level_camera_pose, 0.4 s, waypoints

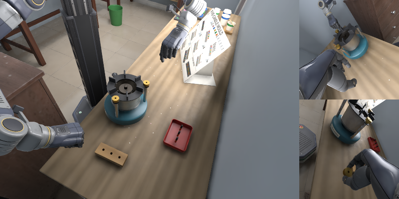R -212 572 249, 0 100 0, 79 0 61, 11, tips 15 28 124, 15 64 125, 6 44 63, -10 41 56, -22 42 51. L 124 458 636, 0 100 0, 66 0 75, 21, tips 15 -22 125, 15 -72 125, 7 -43 74, -10 -40 66, -21 -39 60. Base. Camera 649, 8 77 63, 100 -10 0
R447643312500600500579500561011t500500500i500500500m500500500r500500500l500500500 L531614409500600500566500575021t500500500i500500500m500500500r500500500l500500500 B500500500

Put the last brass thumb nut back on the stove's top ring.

R450622321500600500574500568000t502520493i503481494r500501499 L531615409
